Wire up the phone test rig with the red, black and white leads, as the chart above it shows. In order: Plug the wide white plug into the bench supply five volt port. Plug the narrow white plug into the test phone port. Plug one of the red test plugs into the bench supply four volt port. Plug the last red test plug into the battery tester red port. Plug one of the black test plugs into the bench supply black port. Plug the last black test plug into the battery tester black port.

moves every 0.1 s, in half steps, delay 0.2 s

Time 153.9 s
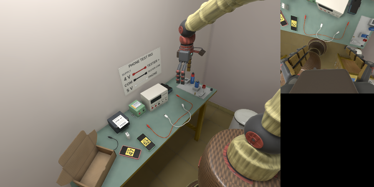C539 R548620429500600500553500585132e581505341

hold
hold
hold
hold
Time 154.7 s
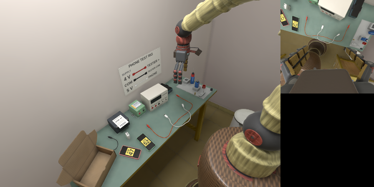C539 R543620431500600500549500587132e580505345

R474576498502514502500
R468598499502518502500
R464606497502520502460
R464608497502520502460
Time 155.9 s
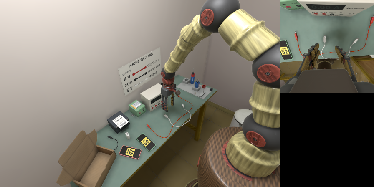C539 R522682431500600501578500562058e558528375

R494544496502504502500
R500526498
R502518498
hold
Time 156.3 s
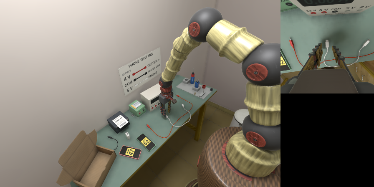C539 R519695431499600502582500557039e551537382

R500500498
hold
hold
hold
hold
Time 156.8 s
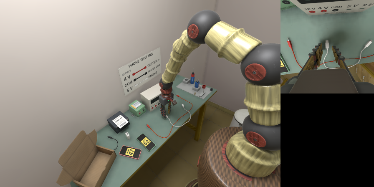C539 R519697431499600502582500557039e550539383

R502494498
R502492496
hold
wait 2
R504506496500502500487
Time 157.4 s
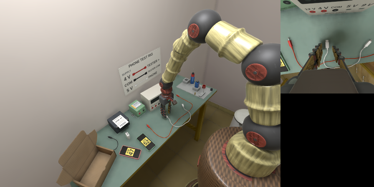C539 R519696431499600502582500557039e551539383

R505514492
R505516492
R502514494502500502500
R502518496
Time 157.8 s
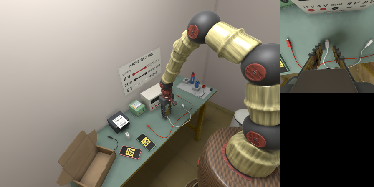C539 R520698430499600502583500556039e550540383

R502520496
R502514498
R502506498
R502504498500500500500
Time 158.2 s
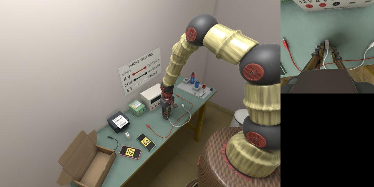C539 R520702430498600503583500556026e549543385

R502504498500500500474
hold
hold
hold
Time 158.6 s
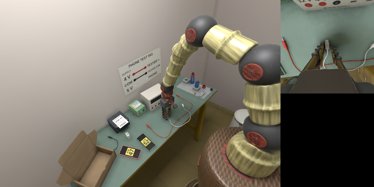C539 R520703430498600502583501556026e549543386

hold
hold
hold
hold
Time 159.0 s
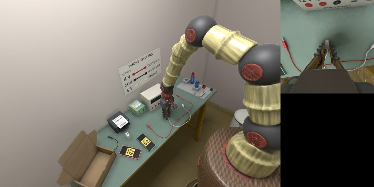C539 R520703430498600502583501556015e549543386

hold
hold
hold
hold
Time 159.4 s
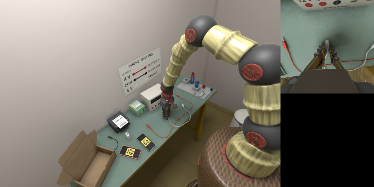C539 R520703430498600502583501556014e549543385

R502488500
R502472500
R502448500
R502436498
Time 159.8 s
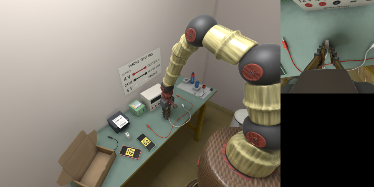C539 R520702430498600502583500556014e549543385

R502440506
R504456520
R510478547500498498500
R516492575500496500500
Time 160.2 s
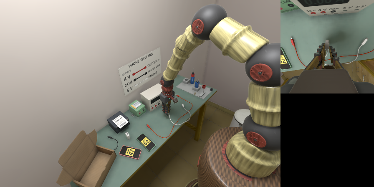C539 R520690431498600503583500556014e553535380

R521498589500496500500
R521502583
R514512555502498500500
R506522526
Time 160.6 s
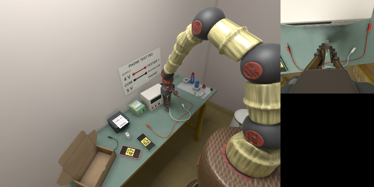C539 R524689447498600501581501558014e555538387

R501526508
R496522504
R492512507
R491502513
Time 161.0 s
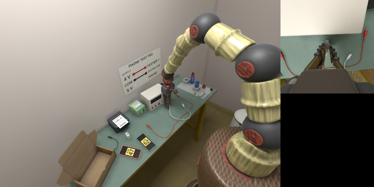C539 R525694454498600502581500559014e555543393

R493496511
R496496504
hold
hold
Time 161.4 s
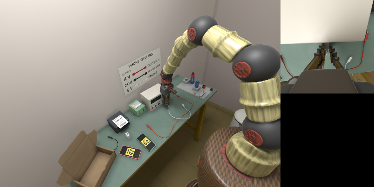C539 R523696456498600502581500559014e554546395

R500496498
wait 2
R496496502500498500500
R492494505
R492494507
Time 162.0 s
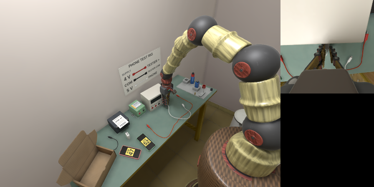C539 R523696457498600502581500559014e554546395

R494496506
R496498504
R496498504
R496496504502500500500
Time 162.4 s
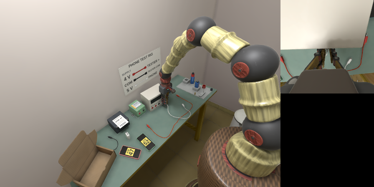C539 R521695459498600502580500559014e553547396

R496494504
R495494508502500502500
R491494511
R489494515504500502500
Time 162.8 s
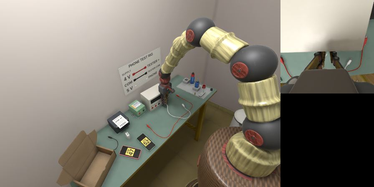C539 R521695459499600502580500559014e553548396

R487492517
R485492519504500504500
R487492517504500504500
hold
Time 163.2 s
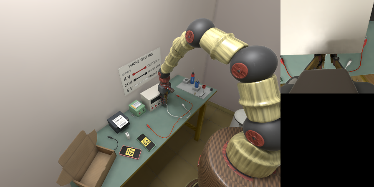C539 R520695460499600502580500559014e552549397

hold
R493494511504500502500
R496494504
R498496502502500502500
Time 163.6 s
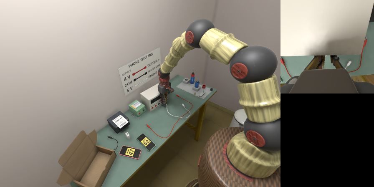C539 R519695461499600502580500559014e552549397

R500496500
hold
hold
R500496500500500500512
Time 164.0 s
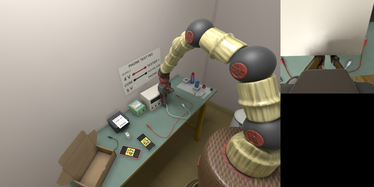C539 R519695461499600502580500560014e552549397

hold
hold
hold
R500496498
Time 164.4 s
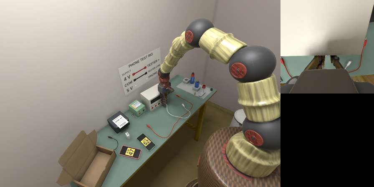C539 R519695461499600502580500560014e552549397

hold
R504488494
R509476487
R517466483500502500500
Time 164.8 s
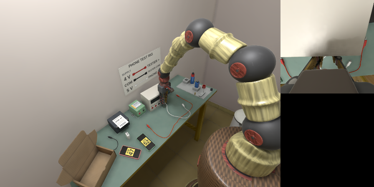C539 R519695461498600502580500560026e552548397

R524460478500504500500
R544466478500512500497
R569484487500522500500
R594498491500532500500
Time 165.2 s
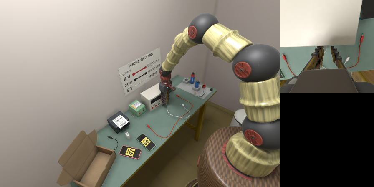C539 R522690458498600502581500559026e555543393

R608502491500538500500
R606502490500536500500
R593508489500532498500
R565520491500524498500
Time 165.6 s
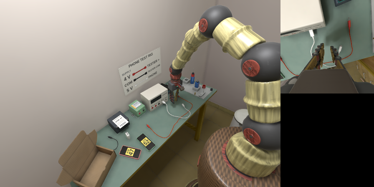C539 R541688456498600503592500539023e565538392

R532536495500512498500
R512540497
R502528498
R500510498
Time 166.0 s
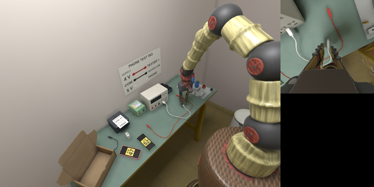C539 R556693455499600503597501523023e572540394

hold
R502496496
hold
hold
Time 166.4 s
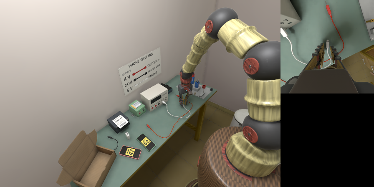C539 R556698455499600503597500523023e571542396

R500504500500504500500
R502514500500508500500
R502520500
R502520498500504500500
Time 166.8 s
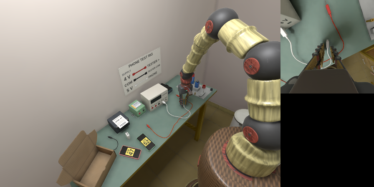C539 R556698455499600503598500522023e571543396

R502514498
R502508498
R502506498502500500477
hold
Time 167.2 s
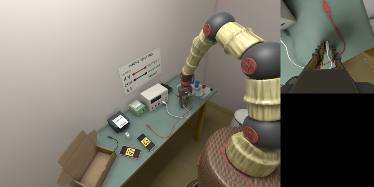C539 R556703455500600502598500518023e571546399

hold
hold
hold
hold
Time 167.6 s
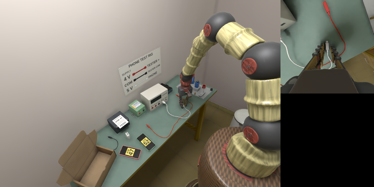C539 R556703455499600502598500518022e571546399

hold
hold
hold
hold
